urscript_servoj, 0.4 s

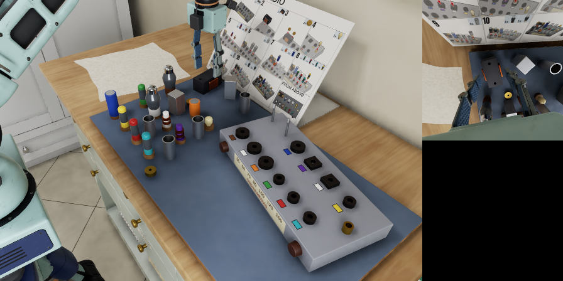R joints -25 57 -11 54 9 70 4, 647 231 93, 0 0 -100, 21 -98 0, 65. Torso joints 416. Base. Camera 117 -523 600, 44 61 -66, 81 -59 0
servoj([-0.4432, 0.9903, -0.1865, 0.9413, 0.1643, 1.2225, 0.0719])
rq_move(135)
set_torso([0.416])
set_base([0.000, 0.000, 0.0000])

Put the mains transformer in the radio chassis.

servoj([-0.4424, 1.0287, -0.1775, 0.9776, 0.1675, 1.1441, 0.0657])
